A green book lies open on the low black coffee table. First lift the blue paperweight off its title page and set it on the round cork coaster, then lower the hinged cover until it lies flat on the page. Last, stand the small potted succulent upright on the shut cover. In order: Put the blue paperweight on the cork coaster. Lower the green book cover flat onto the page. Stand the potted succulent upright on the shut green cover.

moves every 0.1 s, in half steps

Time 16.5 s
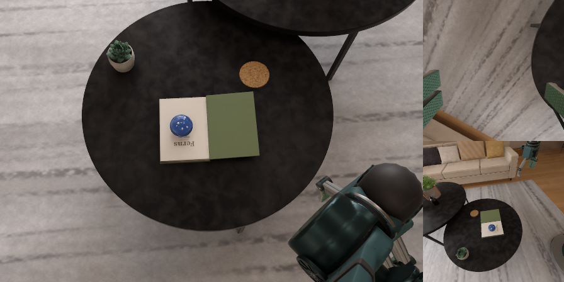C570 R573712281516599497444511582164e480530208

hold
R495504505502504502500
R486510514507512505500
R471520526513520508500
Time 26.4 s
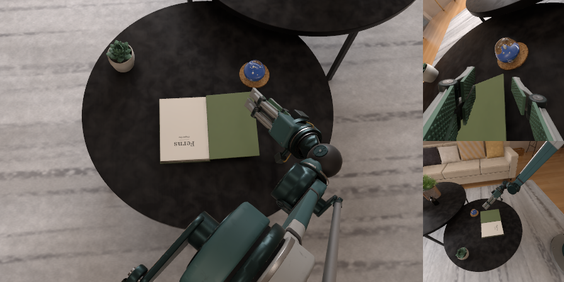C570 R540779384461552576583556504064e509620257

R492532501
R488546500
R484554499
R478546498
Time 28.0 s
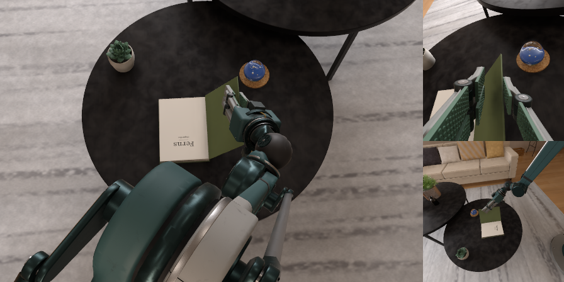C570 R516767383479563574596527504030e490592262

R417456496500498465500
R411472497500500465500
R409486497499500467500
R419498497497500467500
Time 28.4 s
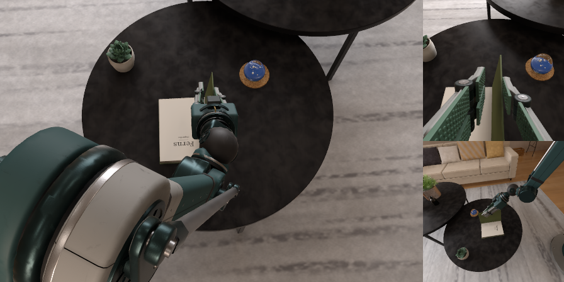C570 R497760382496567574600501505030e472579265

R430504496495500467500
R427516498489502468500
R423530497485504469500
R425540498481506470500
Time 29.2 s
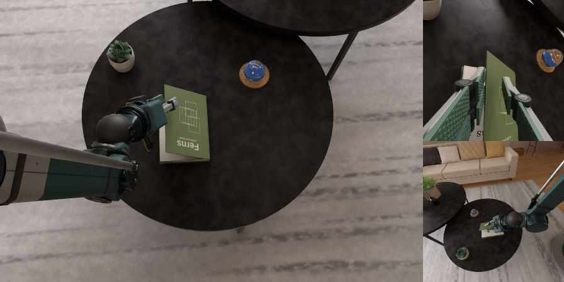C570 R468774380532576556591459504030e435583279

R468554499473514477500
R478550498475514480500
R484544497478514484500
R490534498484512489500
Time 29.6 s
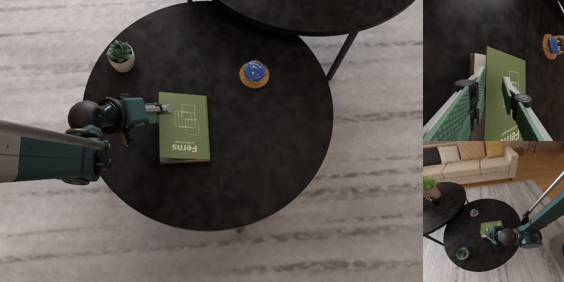C570 R462784380548579539584446504030e422594285

R494524499487508492500
R494518499491506494500
R494514499494504497500
R492510499
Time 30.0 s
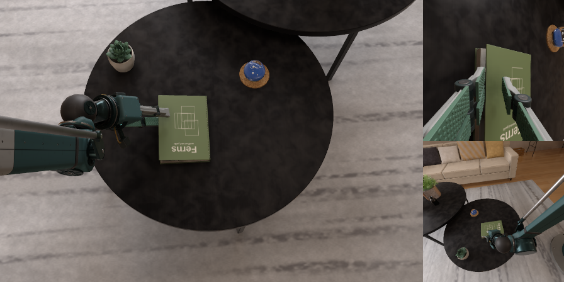C570 R461789379554579531582443504030e418600287

R488508500
R484506501
R482504499
R482500499
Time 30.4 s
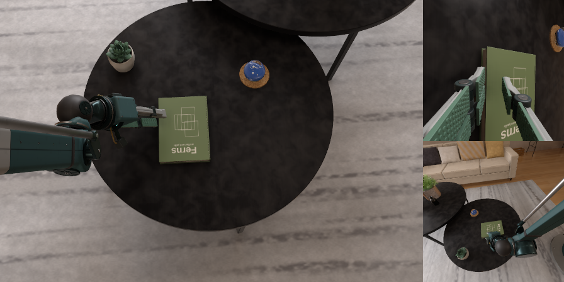C570 R458790379554579531582443504030e416601288

R482500499
hold
R496500499
R500500500
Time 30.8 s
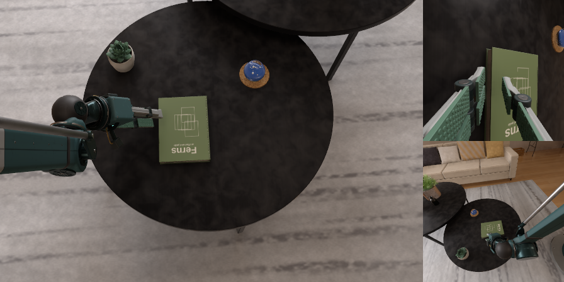C570 R455790379554579531582443504030e414601288

hold
hold
R500500500
R497492504
R495480507504500501500
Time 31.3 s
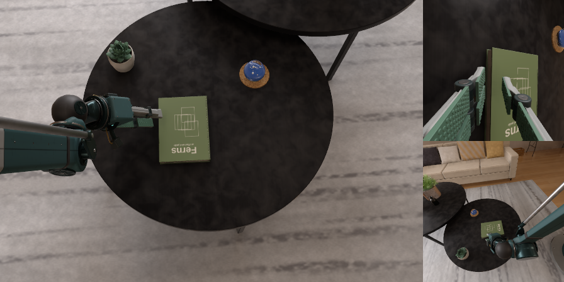C570 R455789379554579531582443504030e414600288

R487470518516496503500
R478464537529490507500
R467464551538486514534
R459470562543484521500
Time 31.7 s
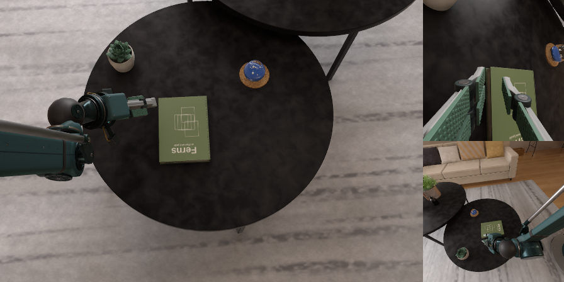C570 R450782387547574548585447498030e415595286

R454478569544480530540
R451482573543478536540
R453484573538478541540
R451488575531476544540
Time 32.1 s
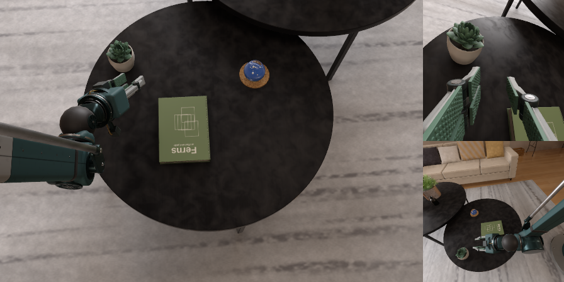C570 R440778403522565573596471497057e420597286

R455494574523476542540
R460500570518478537540
R470504560513484529532
R479508543509488518500
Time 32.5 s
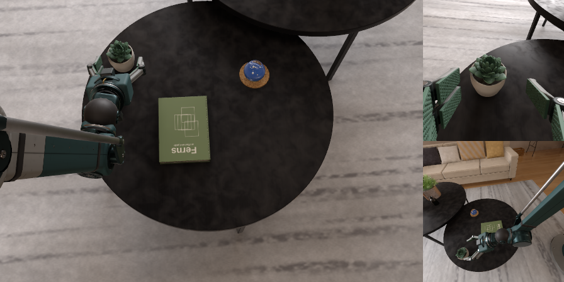C570 R431778418496558581600496507114e427604288

R487510526505492509500
hold
R500500500502498502500
hold
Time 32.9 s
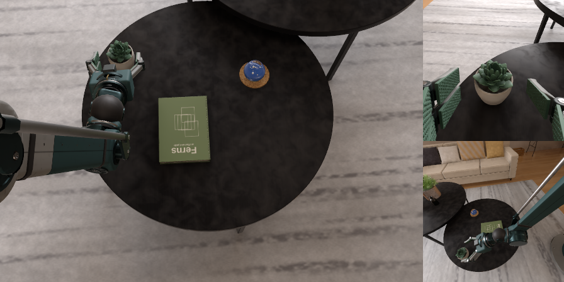C570 R430779421492556582599500510115e429607289

hold
R498510510
R498522522
R496536534
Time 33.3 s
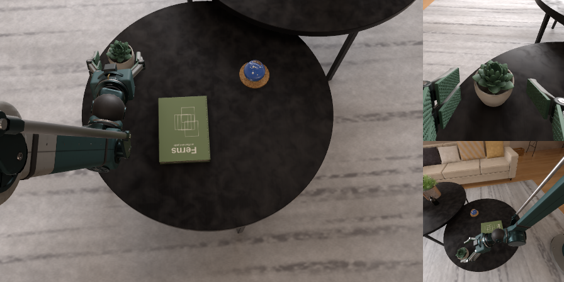C570 R429781423491556582599500511115e429610290

R495542540
R496540538
R497534532500500500481
R496526526
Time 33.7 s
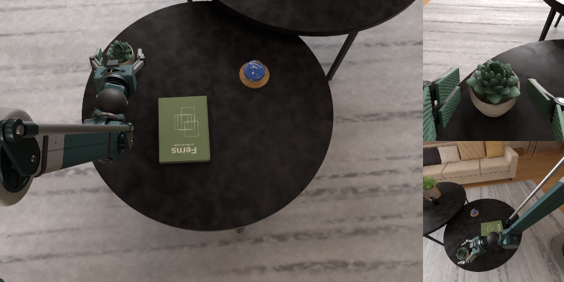C570 R429790432491556582599500511115e428621292

R497520518
R499510508
hold
hold
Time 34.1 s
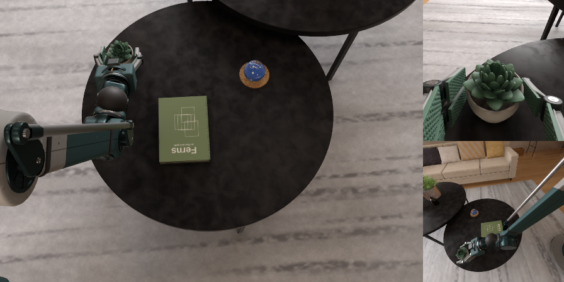C570 R428793434491556582599500511095e428625293

R500500500500500500471
hold
hold
hold
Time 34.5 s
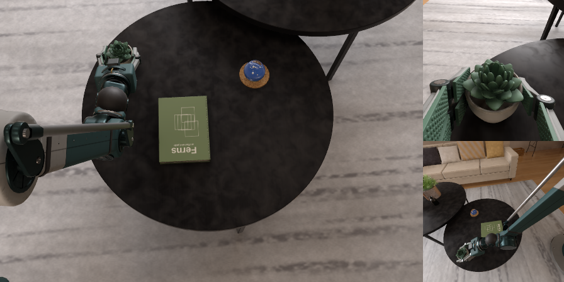C570 R428793434491556582599500511080e428625293

hold
hold
R505488493
R513474482500496500500
R531466463500490500500
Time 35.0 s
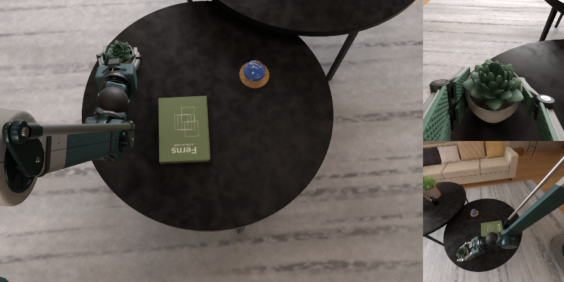C570 R430790432490556582599500512080e429621292

R545466447500484500500
R556466434500478502500
R563474427500476502500
R565478426500474500500
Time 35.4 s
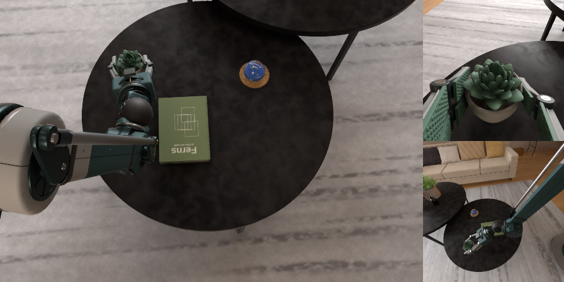C570 R441783418479556580597500525080e442612288

R565482424500474500500
R565484424500476502500
R565488424498476502500
R565490424498474500500
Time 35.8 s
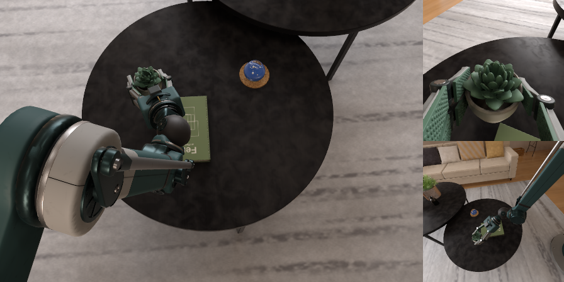C570 R455780401466556576591499542080e460607282

R565490424498474500500
R567494424498474502500
R567498424500476502500
R563502427500478502500
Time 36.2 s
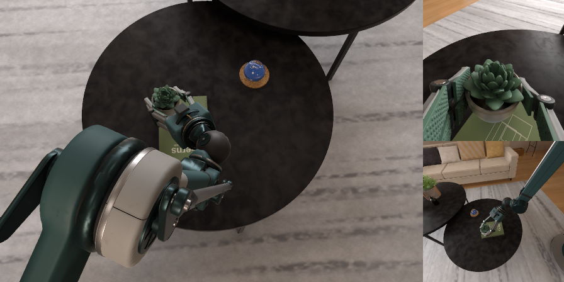C570 R469779384452556568582499558080e477606275

R556506434498480500500
R540514454498486500500
R525516472
R512510488
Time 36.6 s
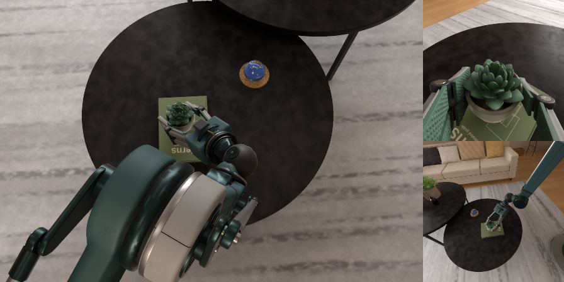C570 R478782374446555563576500565080e486609271

R505502497
hold
hold
R500510500
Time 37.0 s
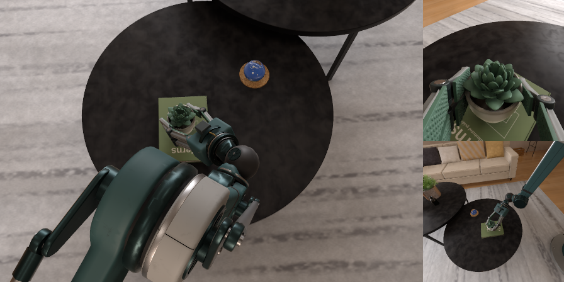C570 R478782373446556563576500565080e487609270

R500520500
R502520500
R502516498500500500534
R500510498
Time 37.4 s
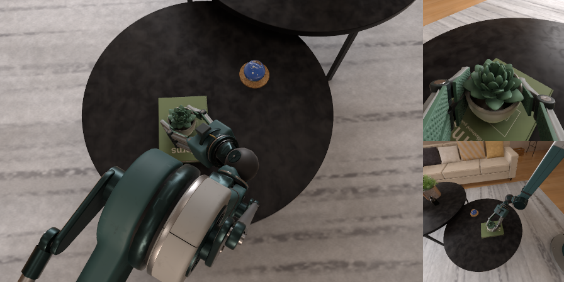C570 R478786373446556563576500565080e487613271

R500504500
hold
hold
hold
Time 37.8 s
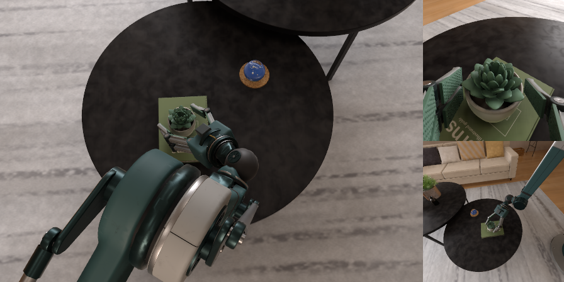C570 R478787373446556563576500565115e487613271

hold
hold
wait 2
R505486493
R515468482
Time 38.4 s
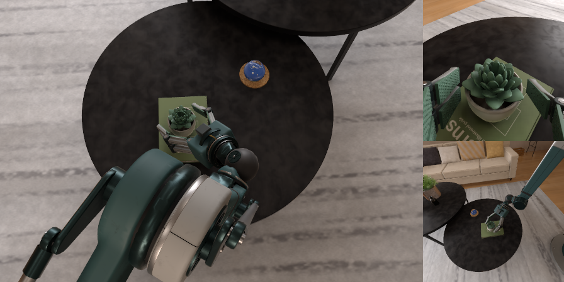C570 R479786373446556563576500565114e488612271

R525446470
R533430463
R536420457
R538418456
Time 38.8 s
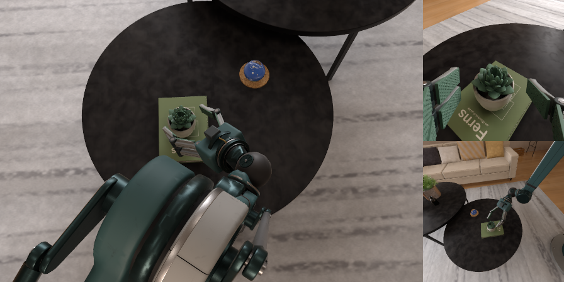C570 R486771365446556563576500565114e491598264

R538420458
R535426461
R527444470
R515464480
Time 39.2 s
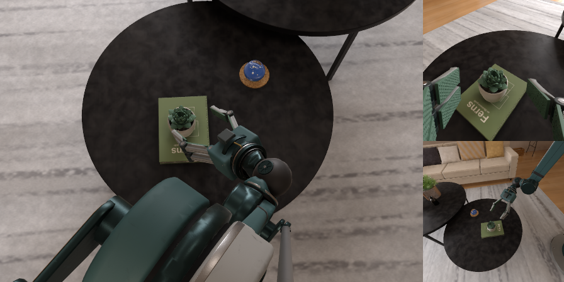C570 R493756356446556563576500565114e493583254

R507484493
R502496498
hold
hold
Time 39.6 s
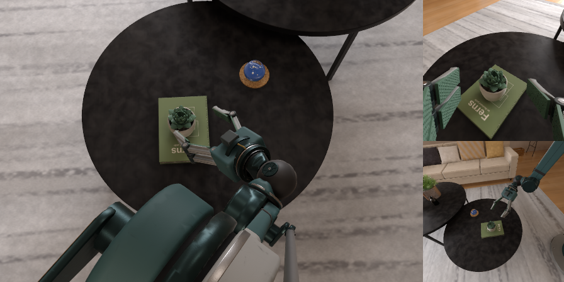C570 R494753355446556563576500565114e494581253

R500500502
hold
hold
hold
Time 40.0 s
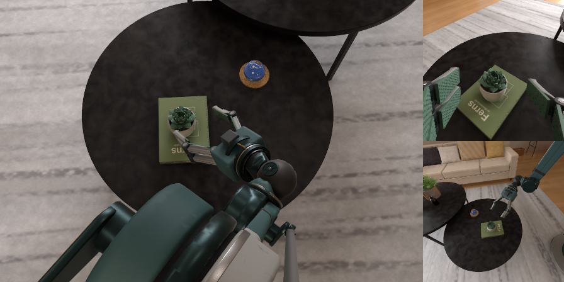C570 R494753355446556563576500565114e494581253

hold
hold
hold
hold
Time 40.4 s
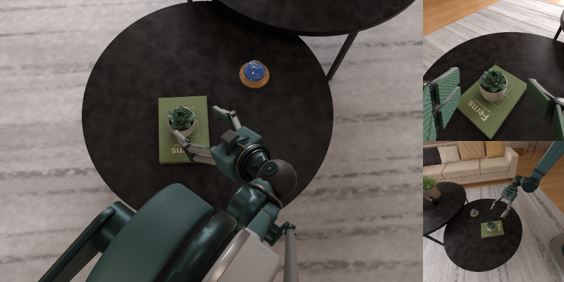C570 R494753355446556563576500565114e494581253

done
